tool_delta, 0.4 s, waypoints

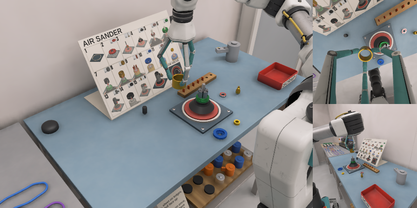R 70 531 812, -1 100 0, 97 1 -24, 44, tips 0 -26 200, 25 15 200, -26 15 200. Base. Camera 705, -1 62 79, 100 1 0

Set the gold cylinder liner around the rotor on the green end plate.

R547580503499500491485t500505499i492495498m510496498
